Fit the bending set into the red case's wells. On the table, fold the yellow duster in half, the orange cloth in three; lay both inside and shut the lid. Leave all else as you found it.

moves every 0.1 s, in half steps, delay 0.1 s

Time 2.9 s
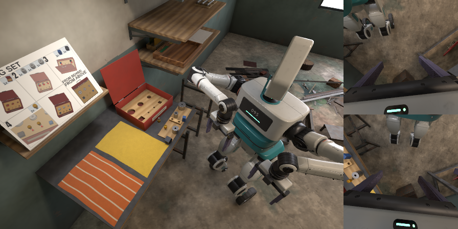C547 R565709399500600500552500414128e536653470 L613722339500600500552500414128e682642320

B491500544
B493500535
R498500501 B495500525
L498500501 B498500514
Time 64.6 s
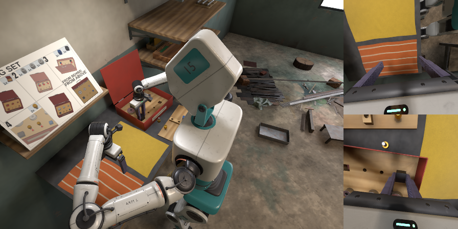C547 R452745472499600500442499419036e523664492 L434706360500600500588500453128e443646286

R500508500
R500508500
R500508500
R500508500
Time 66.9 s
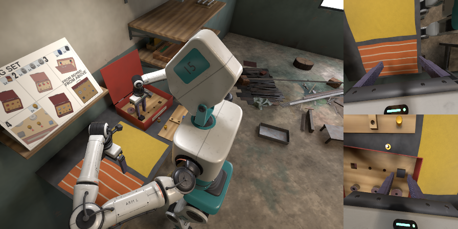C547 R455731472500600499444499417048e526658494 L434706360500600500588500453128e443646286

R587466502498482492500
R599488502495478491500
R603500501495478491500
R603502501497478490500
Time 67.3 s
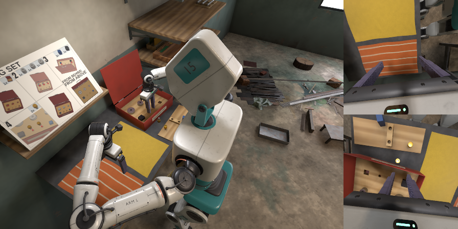C547 R472726472504600498455500411042e537656500 L434706360500600500588500453128e443646286

R604502503497478490500e572498520
R604506503497478490500e575498516
R599510502497482490500
R590516502498488492500
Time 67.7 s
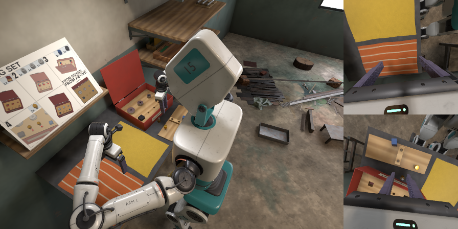C547 R494727473510599497470500405042e554656505 L434706360500600500588500453128e443646286

R584522501499492494500
R582526500500494496500
R580526501498494497500
R578528502498494497500
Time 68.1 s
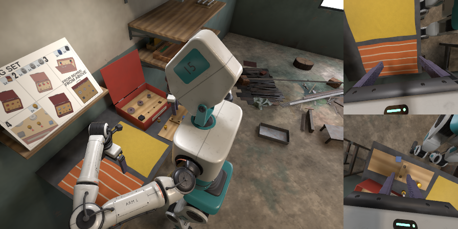C547 R513732473513599497476500403042e570659506 L434706360500600500588500453128e443646286

R567522502
R548516502501498497500
R528510500
R512504500
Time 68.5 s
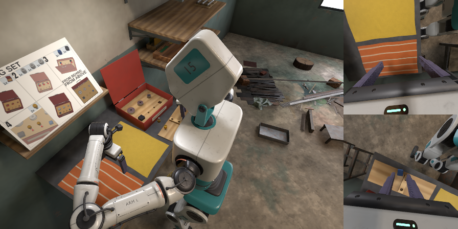C547 R526736473515599497479500402042e585662503 L434706360500600500588500453128e443646286

R504502500
R503500501
hold
hold
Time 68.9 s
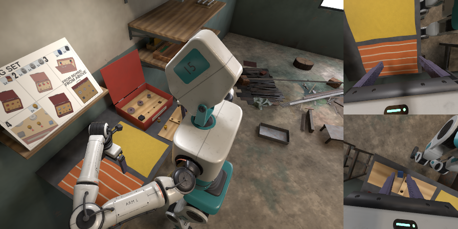C547 R527737473515599497479500402042e586662503 L434706360500600500588500453128e443646286

R500514500500498500500
R501528502
R501534502
R500532500
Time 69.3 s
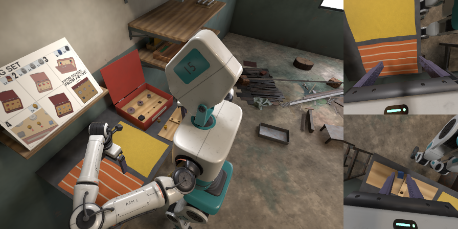C547 R527740474515599497479500402042e586662503 L434706360500600500588500453128e443646286

R500530500
R500526500
R500514500
R502504499
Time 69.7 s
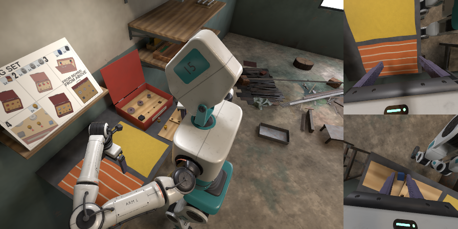C547 R527747474515599497479500402042e585664504 L434706360500600500588500453128e443646286

hold
R500500500500500500460
R500500500500500500460
R500500500500498500460
hold
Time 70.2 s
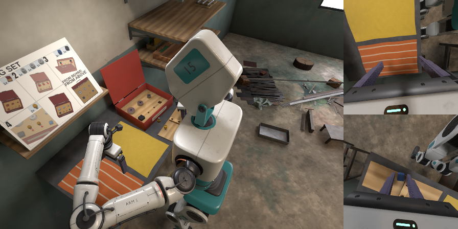C547 R527747474515599497480500402042e585664504 L434706360500600500588500453128e443646286

R500500500500500500500
hold
hold
R500500500500500500468
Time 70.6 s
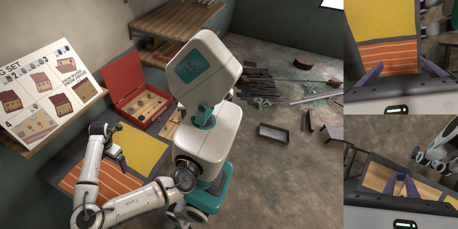C547 R527747474515599497480500402024e585664504 L434706360500600500588500453128e443646286

hold
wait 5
R500476500
R498450501
R492426507500502500500
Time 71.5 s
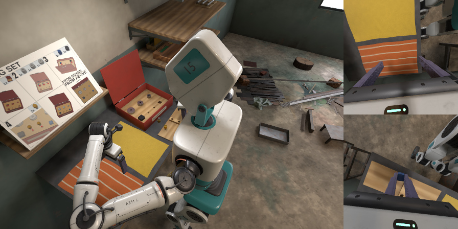C547 R527743474515599497480500402023e585664503 L434706360500600500588500453128e443646286

R481412516500506500500e496476500 Le500498500
R460418535500510500500
R440438555499516498500
R430456565499520498500
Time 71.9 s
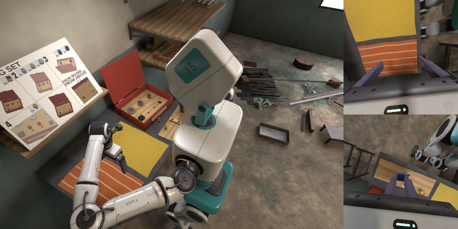C547 R521726479514599496474500403023e584659504 L434706360500600500588500453128e443646286

R424468568503520501500
R421482570503522501500
R420496573501522502500e434488502
R420504573501522502500
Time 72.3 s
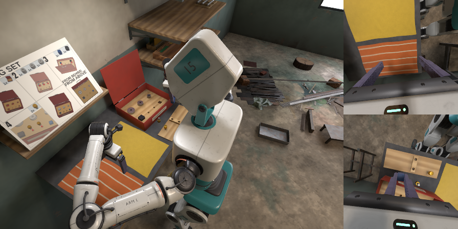C547 R502720497515599492457499410023e567656506 L434706360500600500588500453128e443646286

R420508573504522502500
R424526568504520502500
R433546563503516501500
R452564548503510501500
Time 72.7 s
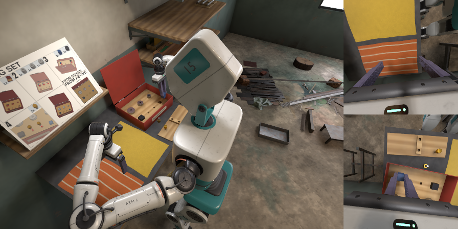C547 R488724510513599491445499417023e555656505 L434706360500600500588500453128e443646286

R471568529
R488560514504502502500
R498546504
R500528500
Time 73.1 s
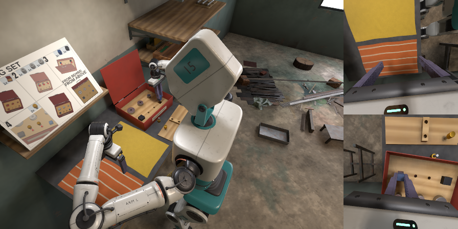C547 R482737515512599491442500419023e546662503 L434706360500600500588500453128e443646286

hold
R500502500
hold
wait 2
R502502499
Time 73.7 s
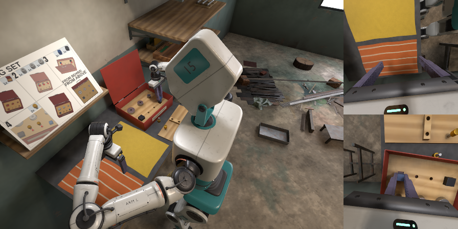C547 R482740515512599492442500419023e546663503 L434706360500600500588500453128e443646286

R503504498
R503506498499500498500
R502508499
R499510498
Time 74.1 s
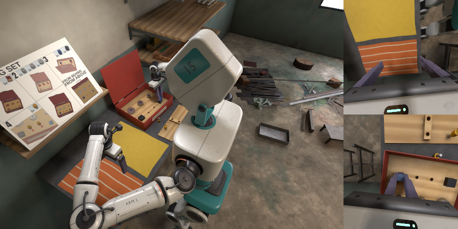C547 R482741515513599491442500419023e546663503 L434706360500600500588500453128e443646286

R500510500
R500510500
R500510500
R500510500
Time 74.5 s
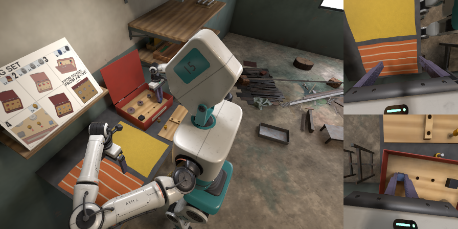C547 R482744515513599491442500419023e545665503 L434706360500600500588500453128e443646286

R500510500
R500510500
R500510500
R500510500
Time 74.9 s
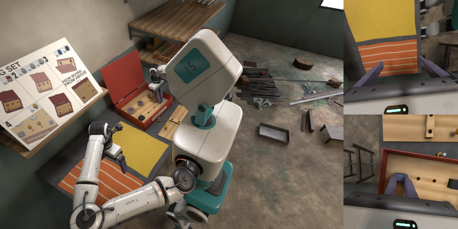C547 R482746515513599491442500419023e545666503 L434706360500600500588500453128e443646286

R500510500
R500510500
R500512500
R500514500
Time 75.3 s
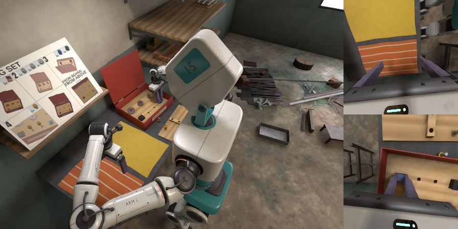C547 R482748515513599491442500419023e545666502 L434706360500600500588500453128e443646286

R500500500
hold
hold
hold
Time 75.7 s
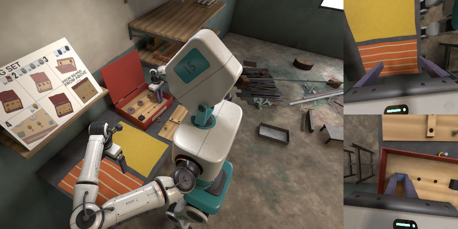C547 R482748515513599491442500419023e545666502 L434706360500600500588500453128e443646286

hold
hold
R500502500500500500512
hold
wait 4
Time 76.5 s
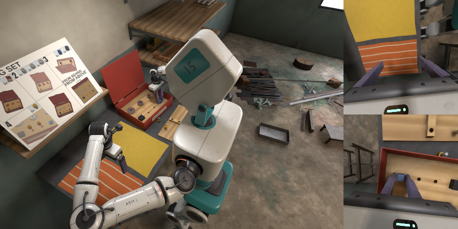C547 R482748515513599491442500419035e545666502 L434706360500600500588500453128e443646286

R500488500
R500468500
R499442498
R501420495
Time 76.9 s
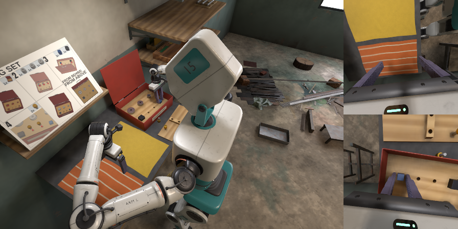C547 R482743515513599491442500419035e546664503 L434706360500600500588500453128e443646286

R505418476501500502504
R510436447502500503500
R515460424502500503500
R517484411503500505500
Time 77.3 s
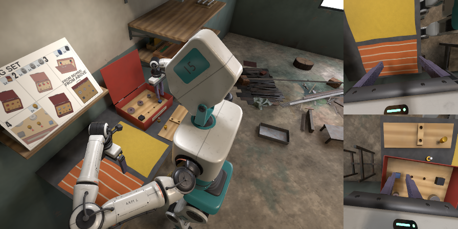C547 R484728507510599493442500419039e552659504 L434706360500600500588500453128e443646286

R519498403503500505500
R519502400503500505500
R518502401501500506500e510496501
R518502401501500506500e499492498
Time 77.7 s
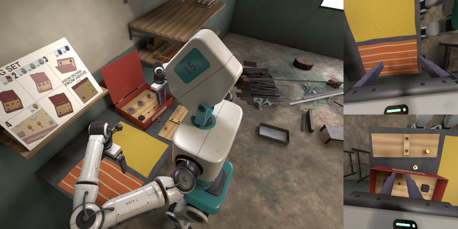C547 R487727488507600497442501419039e557659505 L434706360500600500588500453128e443646286

R517508404502502503500
R517516408500500504500
R515526416500500504500
R515538424500500504500
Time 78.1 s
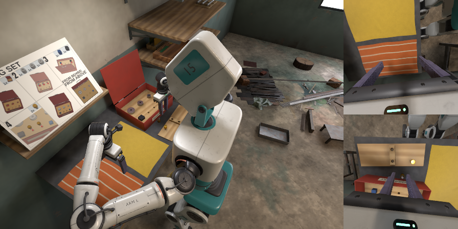C547 R491728468502600499442500419039e555658505 L434706360500600500588500453128e443646286

R511540437
R507532456
R503520475500500500500
R503510486
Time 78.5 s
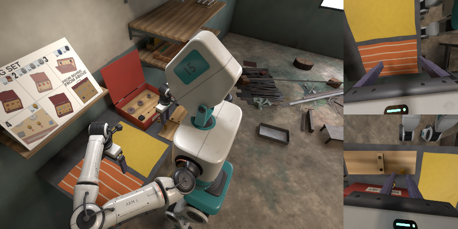C547 R493736453500600500442500419039e548661504 L434706360500600500588500453128e443646286

hold
hold
R500500500
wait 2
R501514502
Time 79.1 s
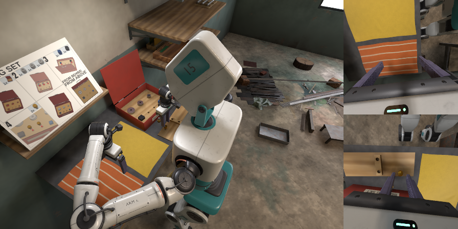C547 R494737452500600500442500419039e548662503 L434706360500600500588500453128e443646286

R501526502
R501532502
R500534500
R500532500
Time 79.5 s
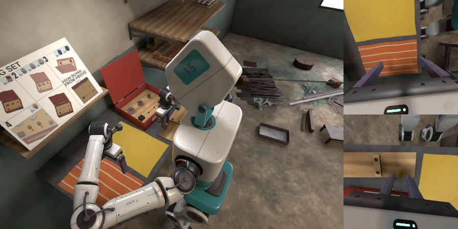C547 R494742452500600500442500419039e548664503 L434706360500600500588500453128e443646286

R500526500
hold
R500504500
R500500500500500500461
